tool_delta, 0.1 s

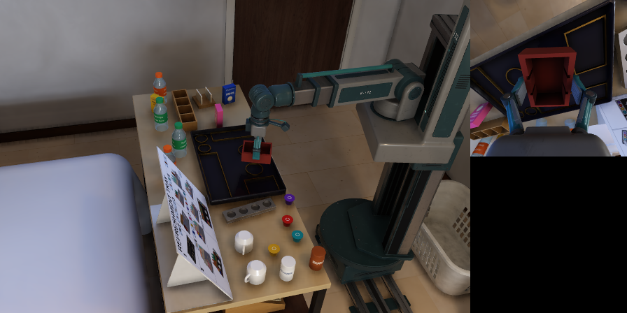R 121 1123 1336, 0 100 1, -11 1 -99, 75. Base. Camera 1225, 2 66 75, 100 -4 0

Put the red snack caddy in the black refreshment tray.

R519559514499500475490
